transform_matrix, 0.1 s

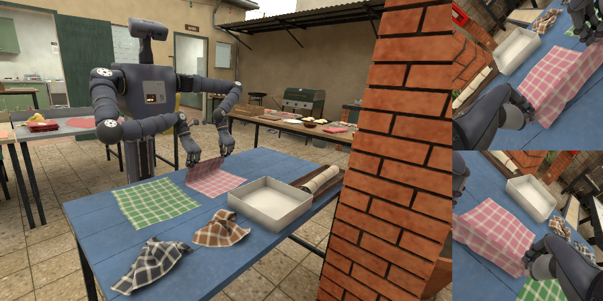R 409 16 109, -15 -1 -99, 98 10 -15, 0, tips 14 50 120, 21 57 126, 2 56 126, -12 49 122, -27 51 109. L 401 234 100, -15 3 -99, -97 18 15, 0, tips 15 -41 125, 22 -53 127, 4 -50 125, -13 -47 122, -27 -49 109. Base. Camera 1220 -620 529, -65 69 -32, 72 69 4
right matrix: -0.100 0.983 -0.153 0.409 0.995 0.100 -0.010 0.016 0.006 -0.153 -0.988 0.109; gripper: 0.000; thumb: 0.014 0.050 0.120; index: 0.021 0.057 0.126; middle: 0.002 0.056 0.126; ring: -0.012 0.049 0.122; little: -0.027 0.051 0.109
left matrix: -0.185 -0.971 -0.149 0.401 -0.983 0.183 0.028 0.234 0.000 0.152 -0.988 0.100; gripper: 0.000; thumb: 0.015 -0.041 0.125; index: 0.022 -0.053 0.127; middle: 0.004 -0.050 0.125; ring: -0.013 -0.047 0.122; little: -0.027 -0.049 0.109
base: 0.000 0.000 0.000

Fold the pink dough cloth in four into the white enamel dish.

right matrix: -0.100 0.976 -0.195 0.430 0.995 0.098 -0.020 0.014 0.000 -0.196 -0.981 0.107; thumb: 0.020 0.077 0.103; index: 0.020 0.033 0.115; middle: 0.005 0.043 0.120; ring: -0.012 0.050 0.122; little: -0.028 0.052 0.109
left matrix: -0.185 -0.962 -0.200 0.420 -0.983 0.181 0.040 0.236 -0.002 0.204 -0.979 0.098; thumb: 0.021 -0.080 0.101; index: 0.018 -0.026 0.114; middle: 0.005 -0.039 0.119; ring: -0.013 -0.046 0.122; little: -0.028 -0.050 0.109
